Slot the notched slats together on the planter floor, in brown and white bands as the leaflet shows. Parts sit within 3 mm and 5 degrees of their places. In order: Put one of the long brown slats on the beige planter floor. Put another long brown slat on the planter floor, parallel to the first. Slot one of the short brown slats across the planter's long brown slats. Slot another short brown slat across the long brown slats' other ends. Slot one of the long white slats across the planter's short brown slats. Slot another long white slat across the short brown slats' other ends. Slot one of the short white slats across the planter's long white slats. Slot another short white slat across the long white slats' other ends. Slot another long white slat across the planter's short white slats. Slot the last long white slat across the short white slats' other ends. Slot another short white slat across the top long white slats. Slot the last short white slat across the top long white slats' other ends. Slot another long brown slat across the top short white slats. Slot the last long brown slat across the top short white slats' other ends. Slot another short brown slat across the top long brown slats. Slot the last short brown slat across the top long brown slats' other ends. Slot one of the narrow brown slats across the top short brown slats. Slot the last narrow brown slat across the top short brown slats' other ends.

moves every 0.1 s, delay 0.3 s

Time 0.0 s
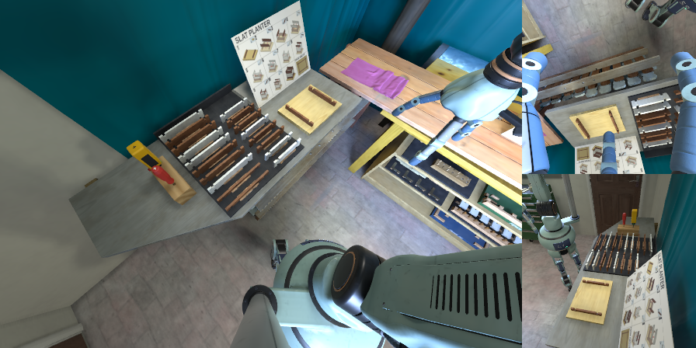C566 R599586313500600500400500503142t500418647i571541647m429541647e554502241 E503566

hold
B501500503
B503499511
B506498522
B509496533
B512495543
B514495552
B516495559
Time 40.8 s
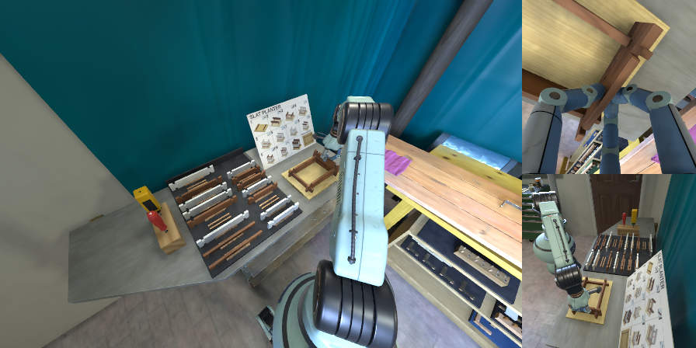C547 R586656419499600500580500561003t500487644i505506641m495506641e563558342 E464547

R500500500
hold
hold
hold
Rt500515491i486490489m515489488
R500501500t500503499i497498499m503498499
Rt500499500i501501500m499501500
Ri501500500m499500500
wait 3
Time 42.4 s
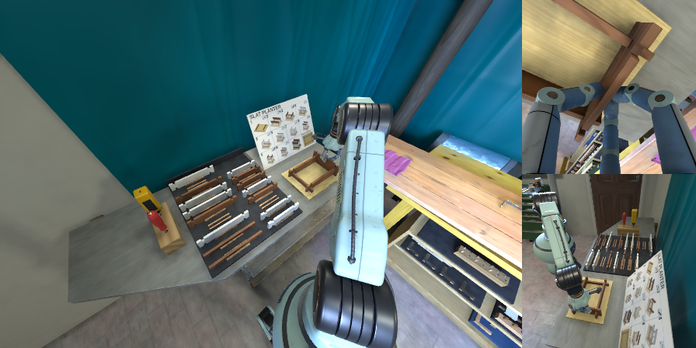C547 R586654419499600500579500561011t500483644i508508642m492508642e562557341 E464547

R483460490499483500500t500497502i508503504m492503504
R472469485499481500500t500497502i507502503m493502503
R463480480500481500500t500498501
R460489478500482500500i503501501
R458494477499481500500t500499500m498501500
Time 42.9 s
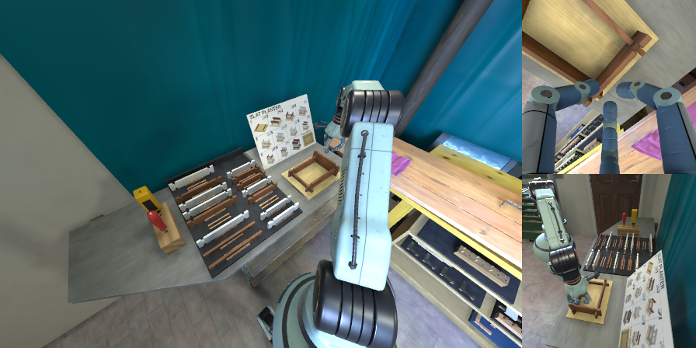C547 R581634416499600500562500578026t500478646i517511645m483511646e557544334 E464547

R457499476499481500500
R458502476499481500500
R458505477500481500500
R458507477500482500500
R458508477499482501500
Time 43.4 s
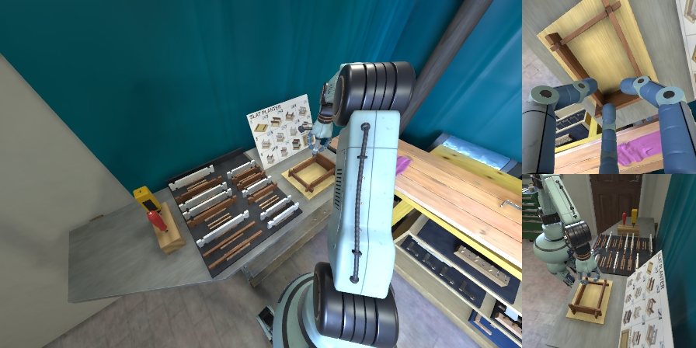C547 R558630403500600500531500595032t500476646i520512646m479512646e545531322 E464547

R459509478499481501500
R459511478499481500500
R459512477500481500500
R459514478500481501500
R460515478499482501500
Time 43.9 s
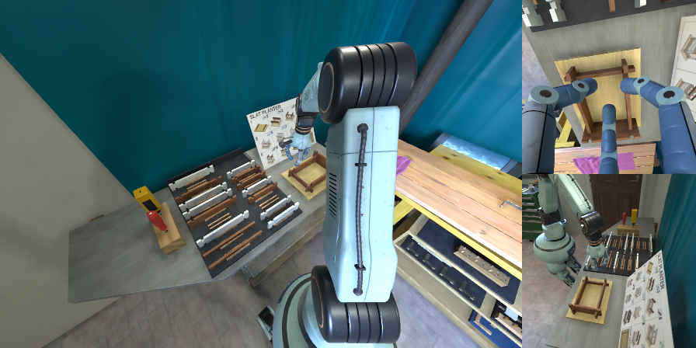C547 R536634390500600500495500600032t500476646i520512646m479512646e536526315 E464547

R461518478499482500500
R462520479500481500500
R465522481500482501500
R470524484500483501500
R482522490500488501500
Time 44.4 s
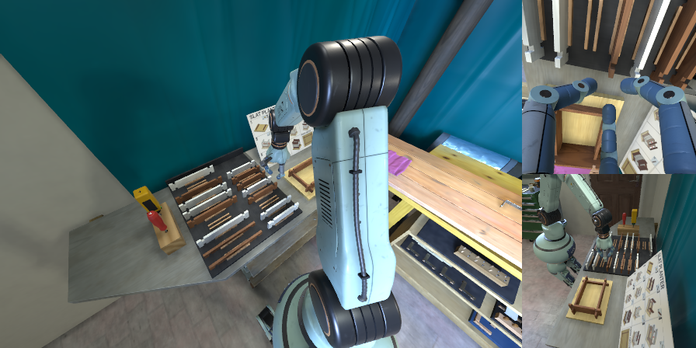C547 R514643377501600499460501592032t500476646i520512646m479512646e527525311 E464547

R493517496500492501500
R499509499
R500502500500499500500
hold
hold
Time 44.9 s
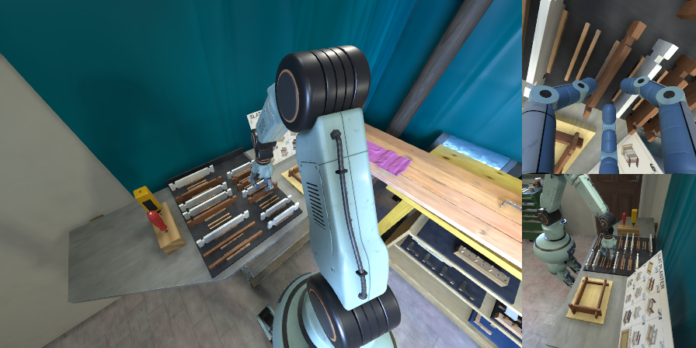C547 R503654371500600500439500579032t500476646i520512646m479512646e522528314 E464547

R500505500
R500510500
R499517500
R499522501t500504500i497498500m504498500
R500519500t500507497i491495496m509495496
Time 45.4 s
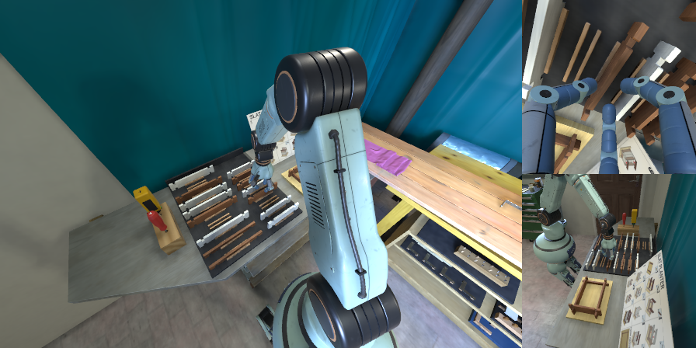C547 R503655371500600500439500579032t500476646i520512646m479512646e522529315 E464547

R500512500t500503500i497498500m503498500
R500505500t500508497i489494495m510494495
Rt500499502i502501502m498501502
Rt500506498i493495497m508495497
Rt500513493i484490490m516490490
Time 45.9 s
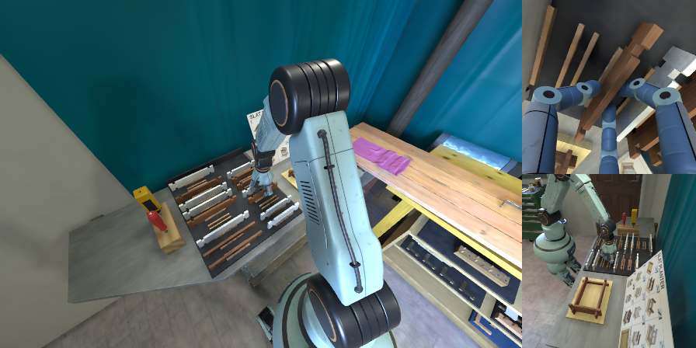C547 R503664371500600499439501579021t500481645i515509645m484509645e520533319 E464547

Rt500525484i471483476m530483476
Rt500525484i473484477m526484477
hold
hold
R500494500t500524485
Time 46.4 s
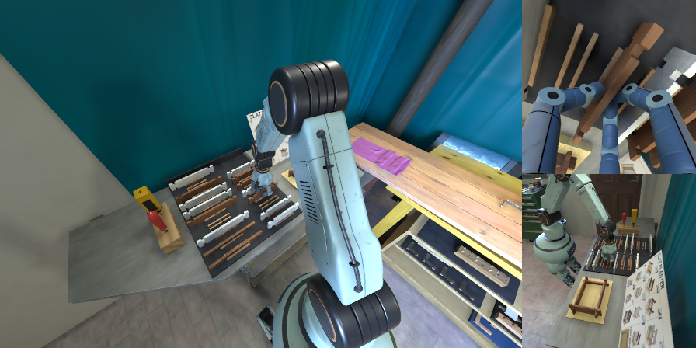C547 R503664371500600500439500579003t500486644i505505641m495505641e520533319 E464547

R501486500
R502478501500502500500
R505473502500504500500
R510477504500510500500
R514483506499516500500
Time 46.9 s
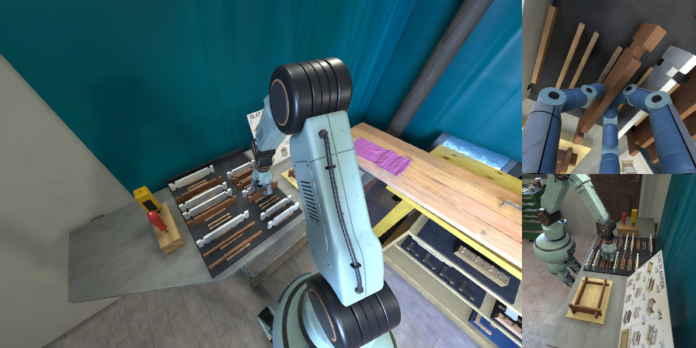C547 R503660371500600500439500579003t500487644i505506641m494506641e521530316 E464547

R517487507499518500500
R519489507500519500500
R519491507500519500500
R520492508500518499500
R520493509500518499500
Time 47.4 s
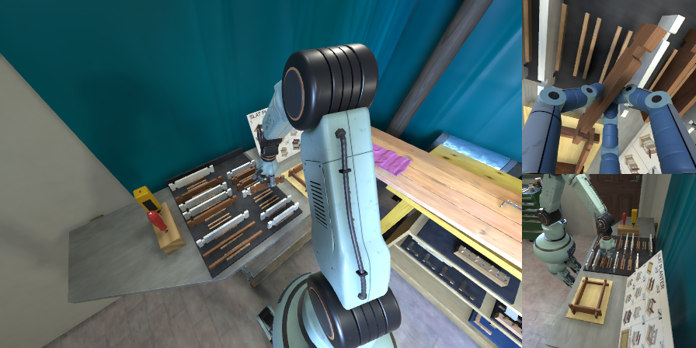C547 R510649374500600499461501592003t500487644i505506641m494506641e526526313 E464547

R520494509500519500500
R520495508500519500500
R521495508500519500500
R521495508500518500500
R521496508500519499500
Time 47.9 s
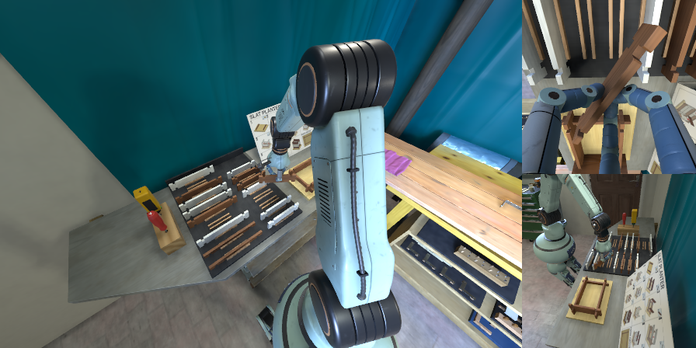C547 R521645379500600499496501600003t500487644i505506641m494506641e531526313 E464547

R521497509500519499500
R520497509500518500500
R521498509500519500500
R521498508500519500500
R521499508500518500500
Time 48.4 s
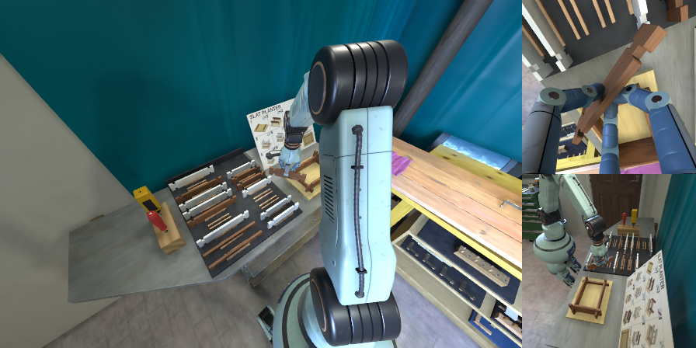C547 R532643384500600499532501595003t500487644i505506641m494506641e536526316 E464547

R521499509500519500500
R521500509501519499500
R521502508500518499500
R517505507500515500500
R511506505500512500500
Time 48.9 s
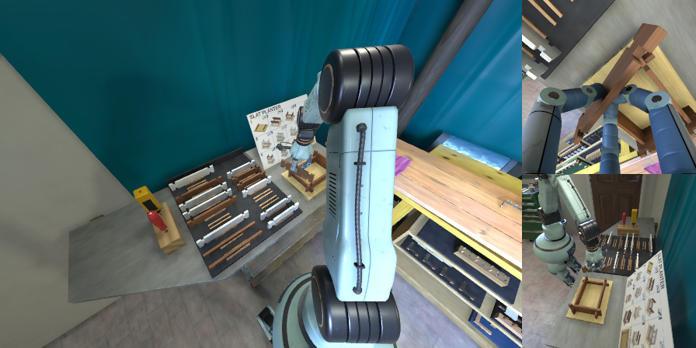C547 R544642389499600499564501577003t500487644i505506641m494506641e540528319 E464547

R506504502500507500500
hold
hold
hold
R499506501
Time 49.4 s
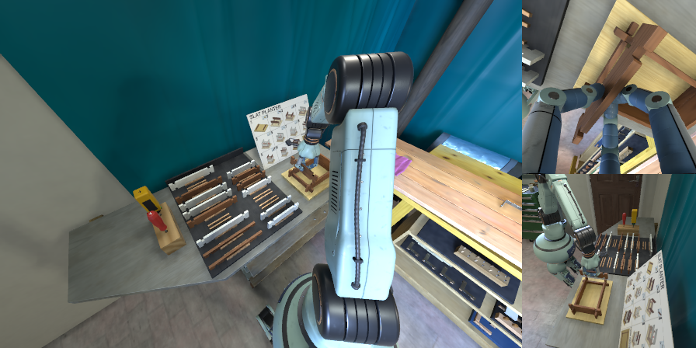C547 R551645391499600499579501561003t500487644i505506641m494506641e543530321 E464547

R499512502500498499500
R500513501
R500512500
R500508500
hold
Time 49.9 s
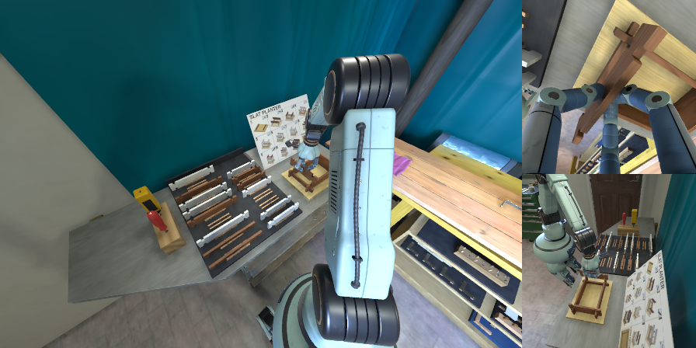C547 R550648392500600499578500562003t500487644i505506641m494506641e543532323 E464547

hold
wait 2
R500501500
R500502500
R500504500
R500505500
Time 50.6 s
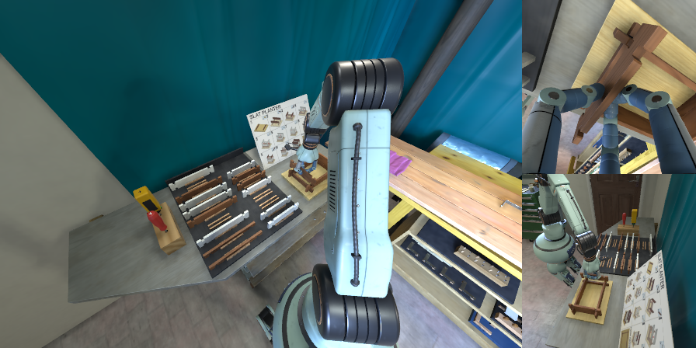C547 R550651392500600500578500563003t500487644i505506641m494506641e543533324 E464547

R500505500
R500505500
R500505499
R500505500
R500505500
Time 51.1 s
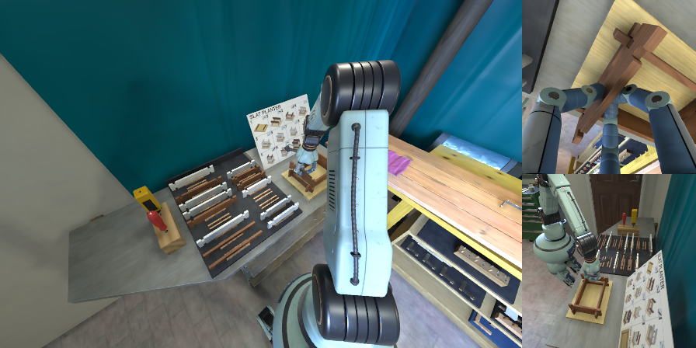C547 R550653392500600499578500563003t500487644i505506641m494506641e543534326 E464547

R500505500
R500505500
R500505500
R500505500
R500504500
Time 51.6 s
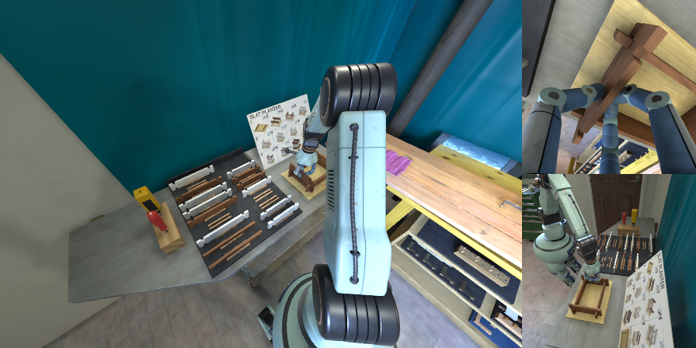C547 R550656392500600500578500563003t500487644i505506641m494506641e543535327 E464547

hold
hold
R500500500
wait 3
Rt500515492i485489488m516489488
R500501500t500503499i497498499m503498499
Rt500499500i501500500m499500500
Ri501500500m499500500
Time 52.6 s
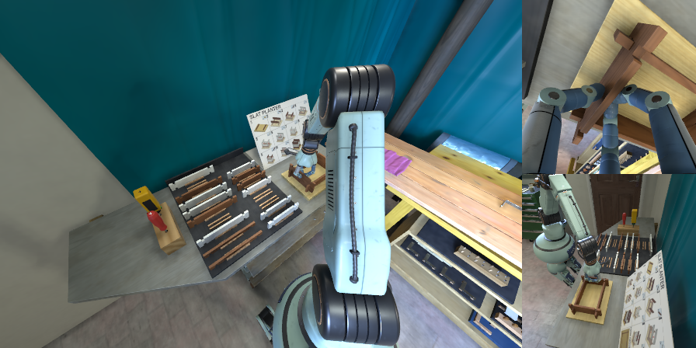C547 R550657392500600499578500563003t500486644i505506641m494506641e543536327 E464547

Ri501500499m499500499
hold
Ri499499499m501499499
R500498500t500497500i503501500m497501500
R500492500t500496499m497502500
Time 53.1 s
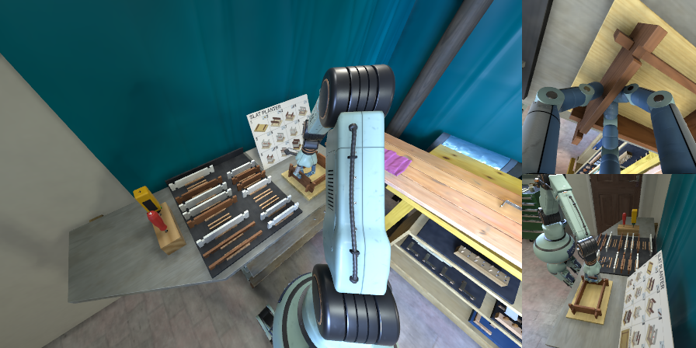C547 R550657392500600499578500563008t500484644i507507642m492507642e543536328 E464547

R500482500500499500500t500496499i503502500m497502500
R500471499500496500500t500498501i506503502m495502502
R499466499500494500500t500497502i508503503m493503503
R496473497500493500500i508503504m492503504
R489481492500490500500t500497502i507502503m494502503
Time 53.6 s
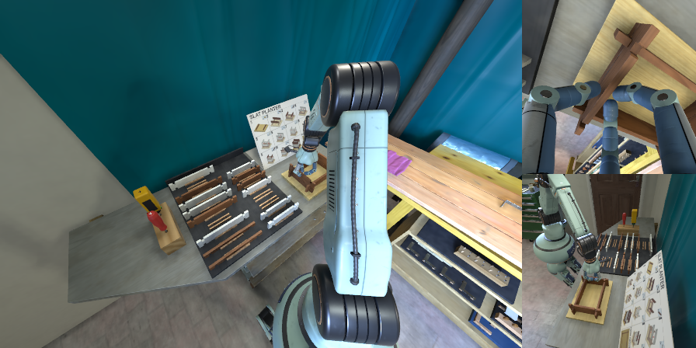C547 R550650392500600500576500565016t500480644i511509642m489509642e543532324 E464547

R476488483500487500500m496501502
R466492475499484500500
R461495471499483500500
R459497470500482500500m499500500
R459498470500481500500
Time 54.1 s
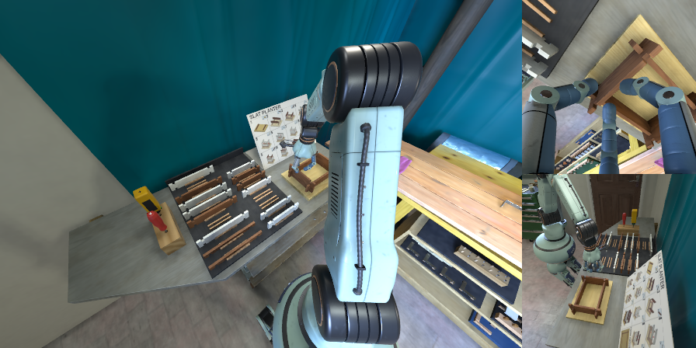C547 R541640384500600500560500580030t500476647i520512646m480512646e538525314 E464547

R459500470499482501500
R459501470499482501500
R458502470499481500500
R459502469499482500500
R459503470500482501500
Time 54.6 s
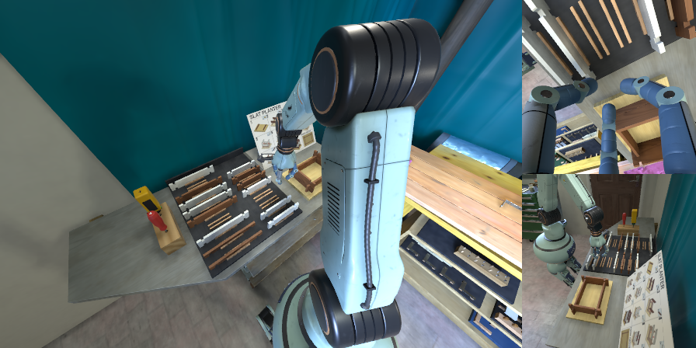C547 R518639367501600500529500596031t500476647i520512646m480512646e531519302 E464547

R459504470500481501500
R459504470499482501500
R459505470499482501500
R459506471499482501500
R459507470499482501500
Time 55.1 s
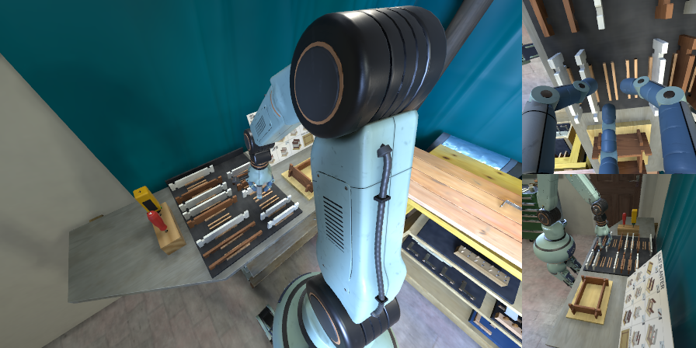C547 R495641350501600500494500600031t500476647i520512646m480512646e524517294 E464547

R460508471499482501500
R460510471499481501500
R461513473499482500500
R464517474499483500500
R471518480500486501500
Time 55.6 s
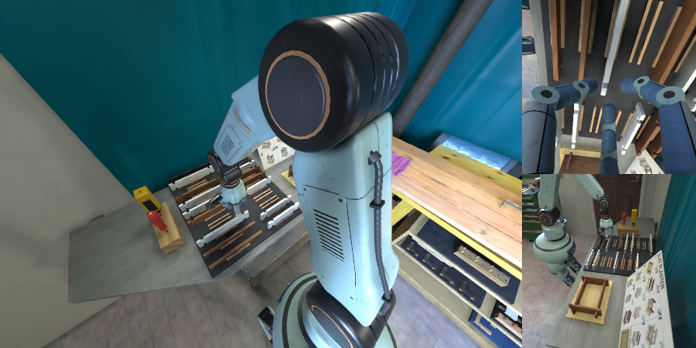C547 R473645333501600500459500591031t500476647i520512646m480512646e516518292 E464547

R485517490500490501500
R495513496499494501500
R499506499
R500502500
hold
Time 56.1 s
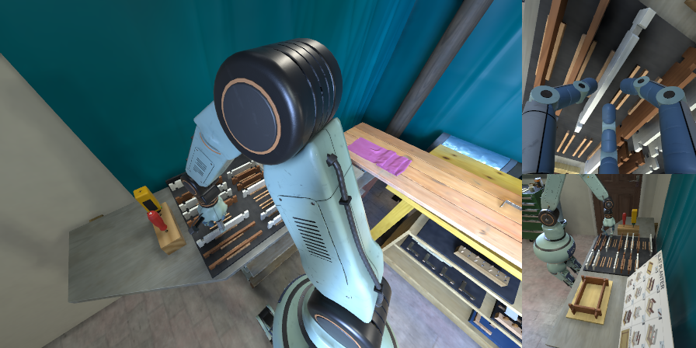C547 R461653324501600500439501580031t500476647i520512646m480512646e506523293 E464547

hold
R499504501
R499510501
R499517500501500500500
R500521500t500504500i497498500m503498500
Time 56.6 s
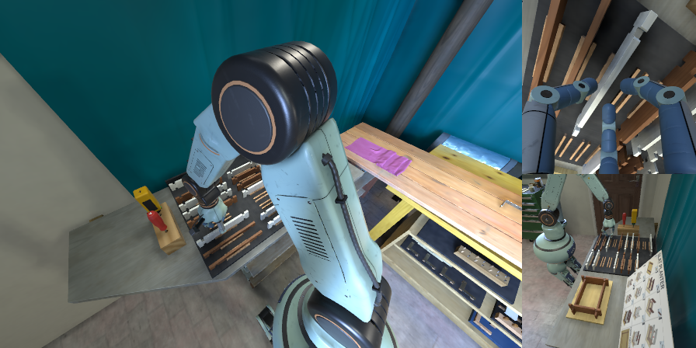C547 R461655324501600499439501579031t500476647i520512646m480512646e506523294 E464547

R500518500t500508498i492495497m509495497
R500512500t500503500i497498500m503499500
R500506500t500508497i490494496m510495496
Rt500499500i503501501m498501501
Rt500498501i503502502m497501502
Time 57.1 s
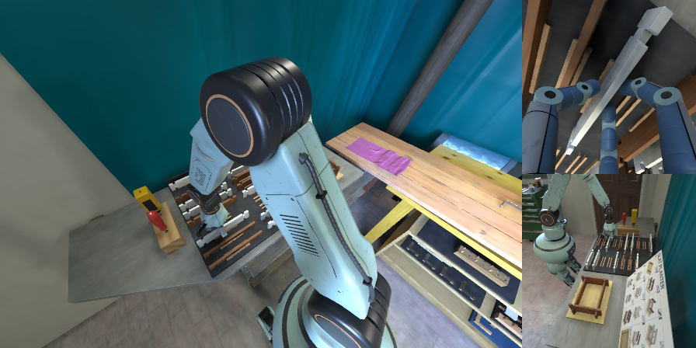C547 R461664324501600500439501580019t500482646i515509645m485509645e501528297 E464547

Rm499500503
Rt500498501m502499501
Rm504498500
Rm505497500
Rt500506497i492495496m508496496
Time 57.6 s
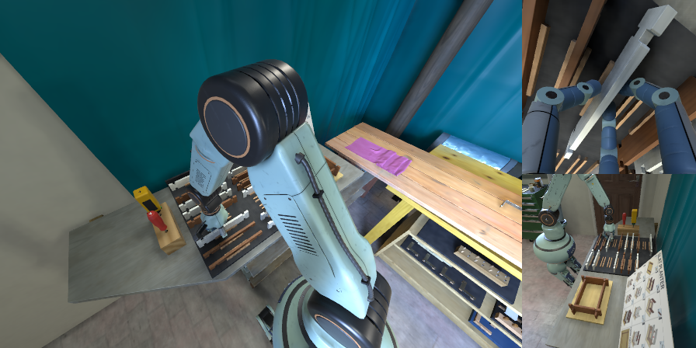C547 R461664324500600500439500579021t500481646i517510647m485508647e500528298 E464547

Rt500519491i477487486m521488485
Rt500503501i497498501m500499501
Rt500495502i503501504m493501503
Rt500504498i498497499m504495498
Rt500518490i481488486m519487485
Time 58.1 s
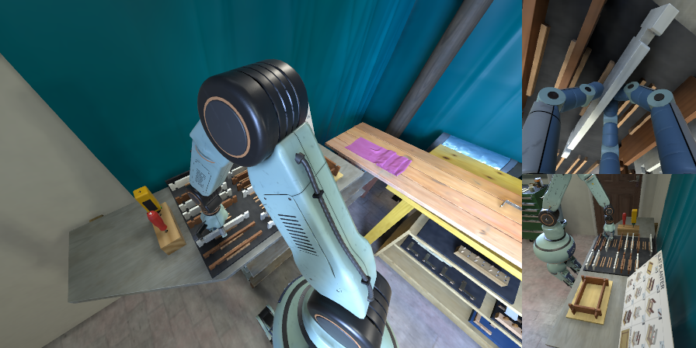C547 R461664324500600500439500579006t500485645i508506643m495506643e500528298 E464547

Rt500528482i470483472m531482471
Rt500527482m528482472
Rt500527483i473483475m528481472
hold
hold
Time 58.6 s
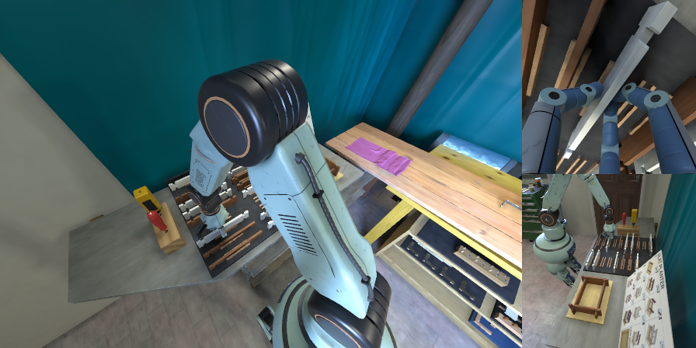C547 R461664324500600500439500579003t500486644i506505642m496505643e500528298 E464547

R500493500
R500485500
R502472502
R505461505
R514458512
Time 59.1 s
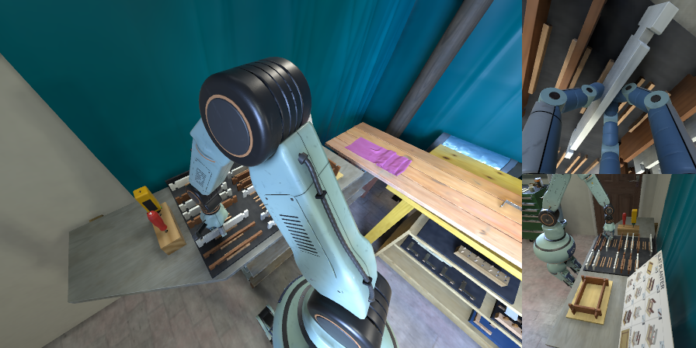C547 R461661324500600500439500579003t500486644i506505643m496505643e502526296 E464547

R524461521
R531468528
R534475532
R536480535
R538485536
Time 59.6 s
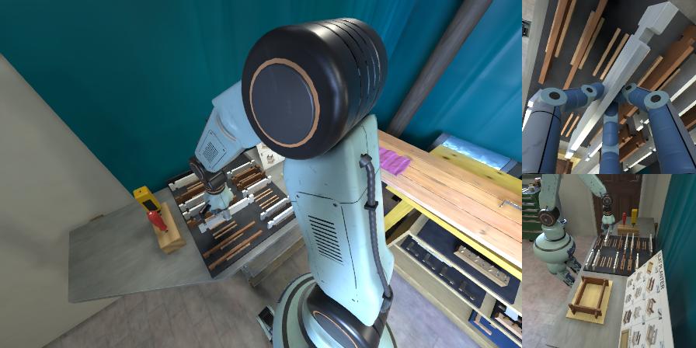C547 R470640333500600500439500579003t500486644i506505643m496505643e517517290 E464547

R539488537
R539491537
R539493537
R540494538
R540496538501499499500
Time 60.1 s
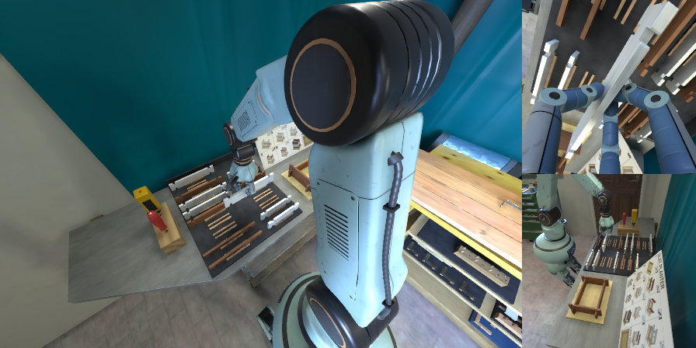C547 R491631353500600499439500579003t500486644i506505643m496505643e525516292 E464547

R540498539
R540499539
R540500537
R540501538
R539502538
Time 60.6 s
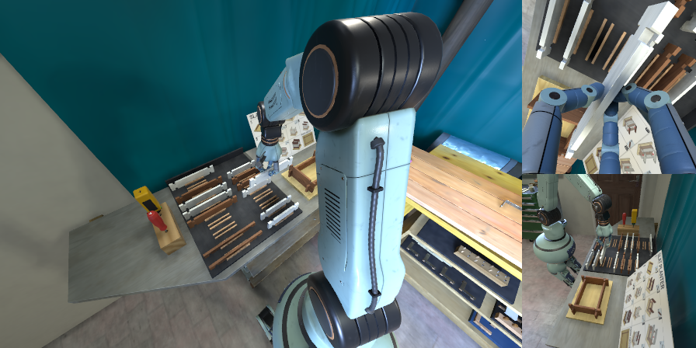C547 R512629374500600500439500579003t500486644i506505643m496505643e530519303 E464547

R540502538
R540503538
R539505537501500499500
R540506537
R538507535
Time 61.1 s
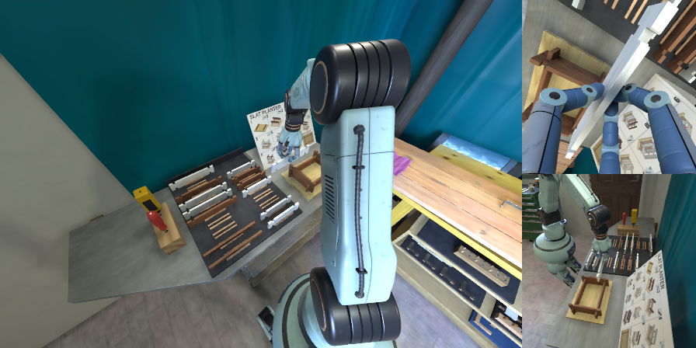C547 R534630396500600499439500579003t500486644i506505643m496505643e536528318 E464547

R534508532501500499500
R523508522
R513508513
R506504506
hold
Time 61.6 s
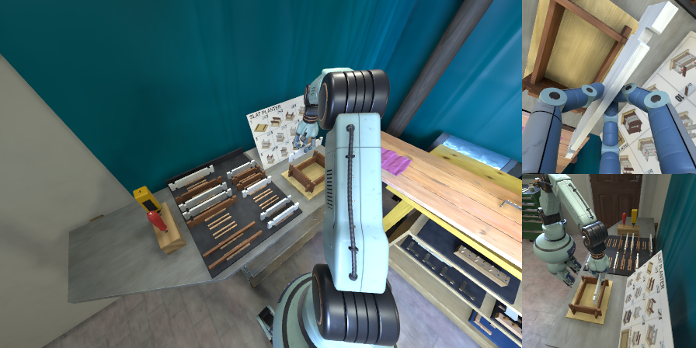C547 R552634413501600500438501579003t500486644i506505643m496505643e544540331 E464547

hold
hold
R500505500
R500510499501501500500
R500517499501503499500
